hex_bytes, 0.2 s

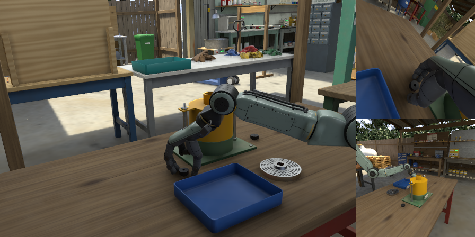R 0 439 813, 0 100 0, -87 0 50, 48, tips 19 23 149, 31 89 150, 8 90 150, -13 49 73. Camera 459, -1 32 95, 100 4 0

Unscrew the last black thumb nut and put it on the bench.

80080973C8008008006517FF7CA8028018548008008407FF801805824
